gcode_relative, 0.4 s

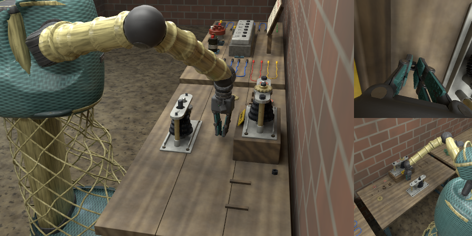R 709 -181 39, -1 0 -100, -95 31 1, 15. Base. Camera 663 -1577 784, -8 89 -44, 100 8 -3

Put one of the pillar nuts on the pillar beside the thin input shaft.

G91 G1 X-30.7 Y22.8 Z76.5 A0.0 B-0.1 C2.9 S0.1
